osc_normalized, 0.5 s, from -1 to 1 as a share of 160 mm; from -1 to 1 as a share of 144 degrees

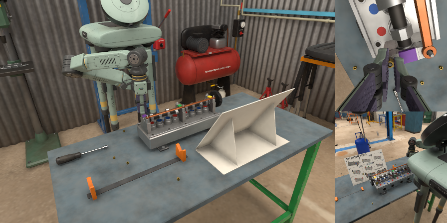R 509 -108 176, 0 0 -100, 95 -31 0, 6. Base. Camera 1372 -467 652, -77 44 -47, 51 86 -3

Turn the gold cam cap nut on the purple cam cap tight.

[0.000, 0.000, -0.003, 0.000, 0.000, 0.016, 0.76, 0.000, 0.000, 0.000]
